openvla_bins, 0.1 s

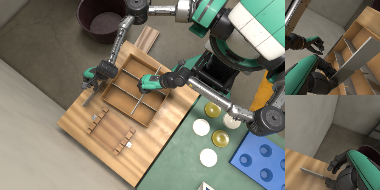R -238 -38 931, -9 57 82, -75 -58 32, 16, tips 15 31 125, 24 62 126, 7 62 125, -10 40 66, -21 39 60. L 14 -18 897, -23 54 81, 90 44 -4, 0, tips 16 -40 125, 24 -53 125, 6 -55 125, -10 -42 57, -22 -41 52. Base. Camera 990, -1 -23 -97

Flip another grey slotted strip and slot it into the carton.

128 128 129 129 128 129 43 128 128 128 128 128 128 128 128 128 128 128 128 128 128 128 128 128 128 128 128 128 0 128 128 128 128 128 128 128 128 128 128 128 128 128 128 128 128 128 128
